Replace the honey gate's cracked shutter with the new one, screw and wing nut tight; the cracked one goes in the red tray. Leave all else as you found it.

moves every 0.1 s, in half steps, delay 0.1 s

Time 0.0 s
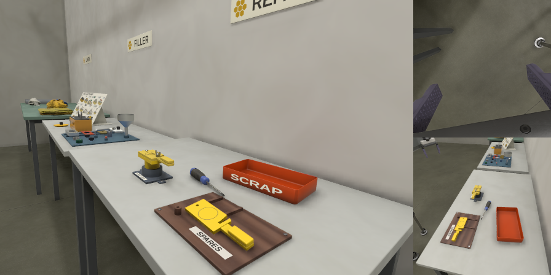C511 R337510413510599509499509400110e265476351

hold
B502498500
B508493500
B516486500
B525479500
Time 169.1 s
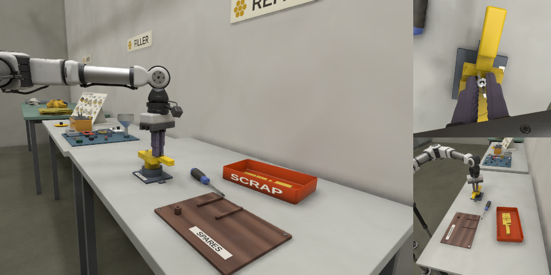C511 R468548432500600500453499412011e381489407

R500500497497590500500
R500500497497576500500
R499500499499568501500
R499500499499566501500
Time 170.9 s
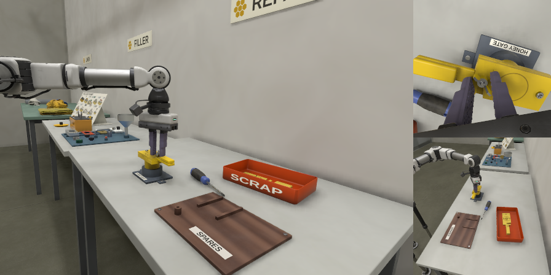C511 R468548432499600499408499538029e381492408

hold
hold
hold
hold
R504482498
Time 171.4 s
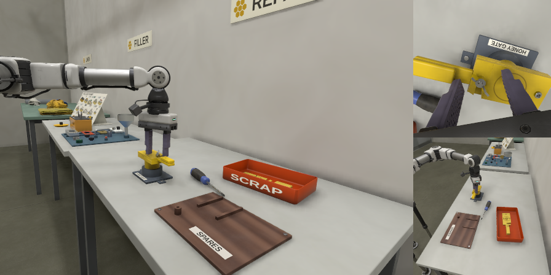C511 R467548433499600500408499539049e381492408

R507462498499492499515
R516452501496458496500
R522458509491424495500
R526472516487404496500
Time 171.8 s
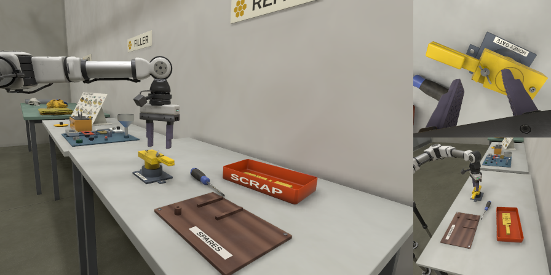C511 R469541433500600497402501518052e382489408

R531480517486396498500
R529486515484396499500
R528488514482396502500
R528494514481396507500
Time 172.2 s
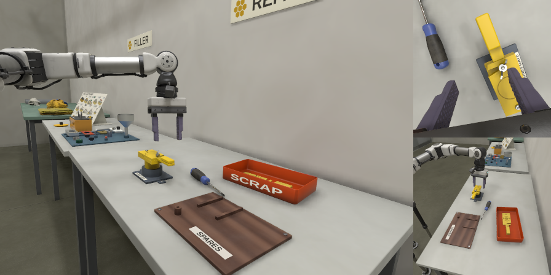C511 R476537436506599488417498444064e388487410

R528500514479396508500
R526504513479396511500
R523508513478398513500
R522512512475398516500
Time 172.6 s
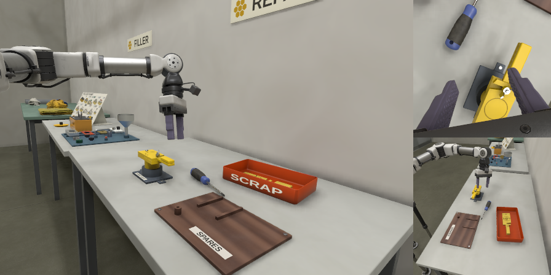C511 R481536439511597480472483406064e393485411

R522518512473398519500
R523520510471400520500
R523522510472402523500
R520524510469402526500
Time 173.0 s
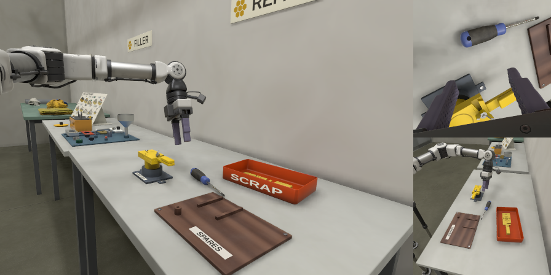C511 R486540442518594469555465424064e398485413

R520526510468402527500
R520528510466404529500
R519528509465406530500
R519526509465410533500
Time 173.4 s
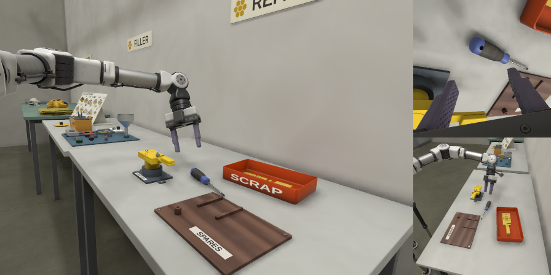C511 R491546444523589460595471491064e403486414

R519524509465418533500
R516518506472438526500
R510512504481458518500
R504506501491478510500
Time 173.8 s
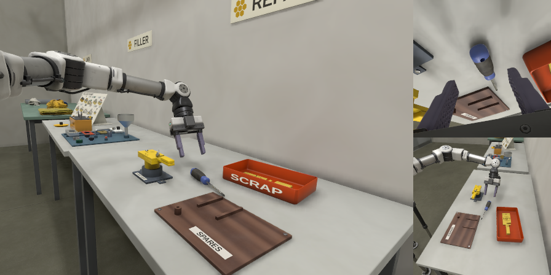C511 R495551445528584454589496546064e409488415

hold
R500500500
hold
hold
R507508490
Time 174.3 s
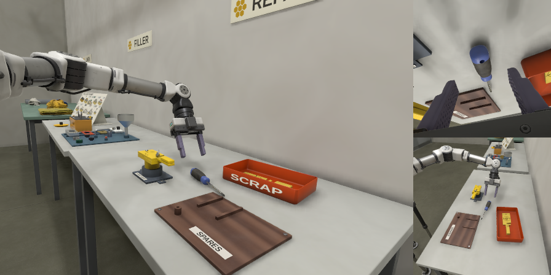C511 R495552445528584453586500552064e410488415

R516520476
R521532465
R525540460
R521542468501500499500
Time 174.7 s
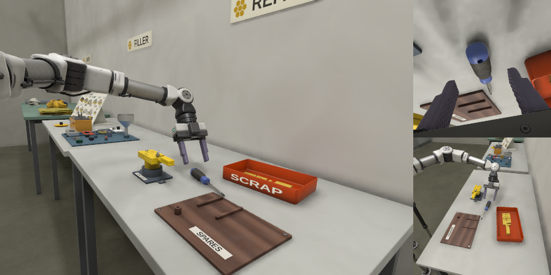C511 R498557440528584453586500551064e410489415

R513540479
R505536488
R504530493
R503518497
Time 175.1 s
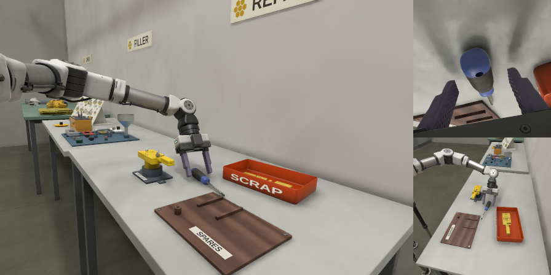C511 R501565435528584454586500552064e410493415

hold
hold
R499500501500500500460
R500500500500500500460
R500500500500500500460
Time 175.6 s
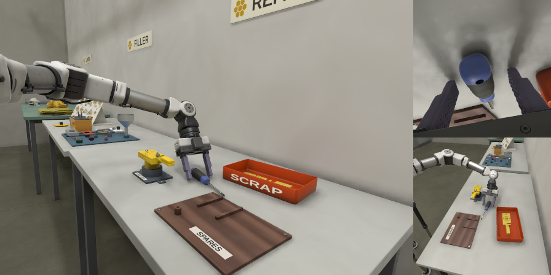C511 R501566435528584454586500552064e410494415

hold
R500500500500500500460
R500500500500500500464
hold
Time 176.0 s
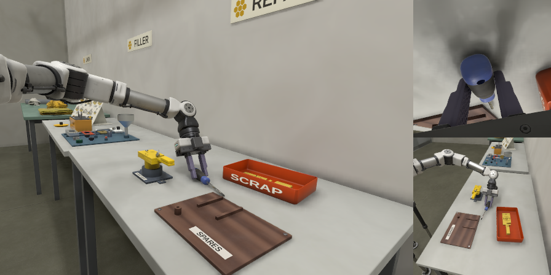C511 R501566435528584454586500552030e410494415

hold
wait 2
R500482500
R500460500
R496434502506502500500
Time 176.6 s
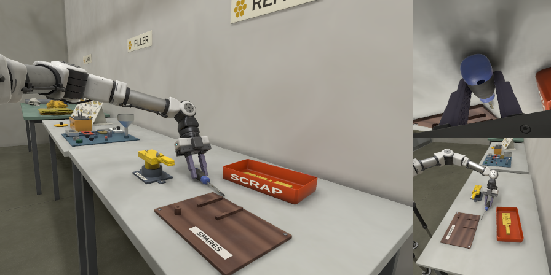C511 R501565435528584454586500552030e410494415

R489418503511502499500
R479416508521504500500
R472424510530508500500
R468440512534510501500
